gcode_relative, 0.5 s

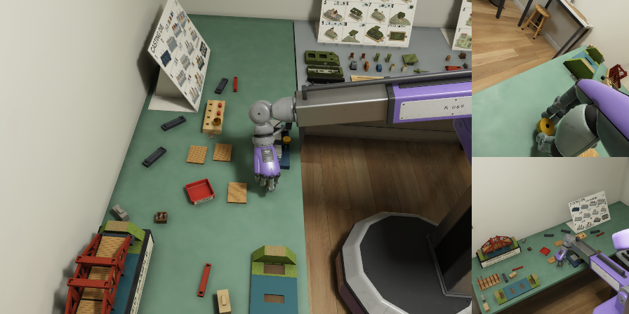R 686 73 30, 0 0 -100, -26 96 0, 19, tips 15 29 122, 23 63 123, 6 63 123, -8 30 73, -17 31 64. Base. Camera 758 807 975, 3 -66 -75, -100 -7 2

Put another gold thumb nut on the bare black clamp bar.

G91 G1 X10.1 Y-59.8 Z62.7 A-0.1 B-0.1 C7.1 S3.9
M100 (thumb) 0.5 2.4 -0.8
M100 (index) 0.6 -1.6 0.2
M100 (middle) 0.1 -1.5 -0.7
M100 (ring) 0.4 -1.8 -5.9
M100 (little) -0.2 0.8 -3.9
